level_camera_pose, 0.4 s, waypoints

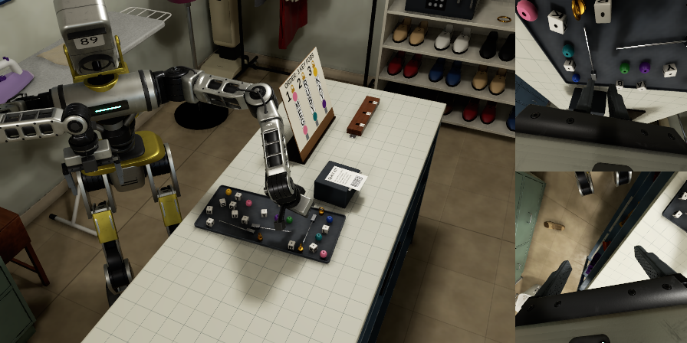R -455 860 991, 0 100 0, 95 0 32, 110. L 90 1039 1050, 30 86 42, -80 0 59, 24. Base. Camera 1113, -2 64 77, 100 4 0
R386715498500600500595500532110 L523760512530586542420500559024 B500500500

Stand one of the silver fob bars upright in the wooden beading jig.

L533766517520582554406500535024
